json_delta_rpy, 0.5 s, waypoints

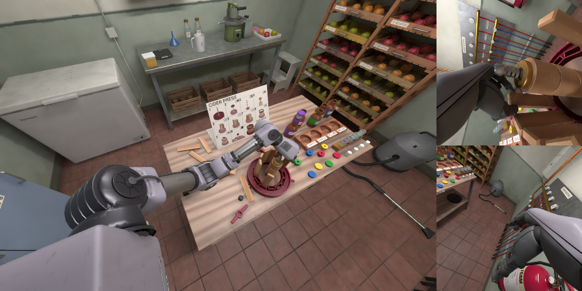R 423 -451 501, 0 0 -100, 100 0 0, 96, tips 15 -12 123, 26 105 124, 5 106 125, -16 106 122, -40 102 103. L 668 262 170, 60 -2 -80, -16 98 -14, 14, tips 14 -25 124, 22 -64 126, 5 -45 63, -12 -43 56, -28 -40 51. Base. Head 65 54. Camera 190 66 789, 24 53 -81, 91 -42 0

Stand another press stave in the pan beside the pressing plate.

{"right": {"position": {"x": 0.0, "y": 0.0, "z": 0.1}}, "left": {"position": {"x": 0.0, "y": 0.5, "z": 0.2}, "rotation": {"roll": -0.1, "pitch": -0.1, "yaw": 0.0}, "grip": 0.20, "thumb": {"thumb_x": 0.0, "thumb_y": 4.2, "thumb_z": 0.1}, "index": {"index_x": 0.2, "index_y": -3.7, "index_z": 0.4}, "middle": {"middle_x": 0.0, "middle_y": 0.0, "middle_z": -0.2}, "ring": {"ring_x": 0.1, "ring_y": 0.0, "ring_z": -0.1}, "little": {"little_x": 0.0, "little_y": 0.0, "little_z": -0.2}}, "base": {"forward": -0.1, "left": 0.0, "turn_left": 0.0}}
